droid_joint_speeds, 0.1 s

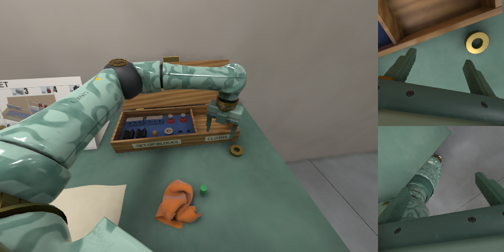R joints 140 74 -102 139 162 -124 110, 298 -285 1107, 0 0 -100, 0 -100 0, 110. L joints 102 20 -96 81 127 -104 93, 542 91 967, -1 1 -100, 0 -100 -1, 80. Torso joints 304. Base. Head 26 43. Camera 154 36 1345, 66 32 -68, 43 -90 0

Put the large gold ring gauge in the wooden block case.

[0.00, -0.01, 0.00, 0.00, 0.00, 0.01, 0.00, 0.00, -0.13, -0.50, 0.08, -0.56, -0.04, -0.01, -0.35, 0.27, 0.000, 0.000, 0.000, 0.00, 0.00, 0.00]
